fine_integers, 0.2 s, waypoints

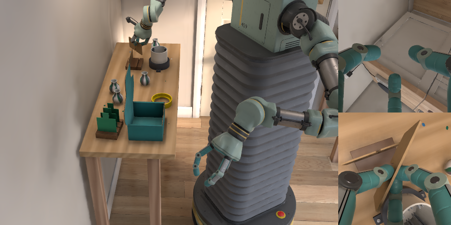R 309 -636 138, 10 -54 -84, -98 -18 0, 0, tips 0 -9 146, 6 4 146, -5 4 146. L 549 409 210, 68 9 -73, -73 -6 -69, 40, tips 0 28 146, 24 -14 146, -24 -14 146. Base. Camera 1021 1075 1042, -37 -71 -59, -89 46 0
30928,-63558,13811,20779,-17294,6175,0,0,-947,14646,598,429,14569,-530,438,14603,54864,40874,20990,-18463,16702,-6384,4000,0,2799,14638,2430,-1391,14623,-2432,-1390,14624,0,0,0

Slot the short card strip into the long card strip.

31195,-64445,13475,23535,-14457,6945,0,0,339,13922,-847,-522,13538,953,-507,13594,54887,40857,20989,-18466,16699,-6392,4040,0,2795,14629,2465,-1398,14633,-2467,-1399,14635,1,0,-1
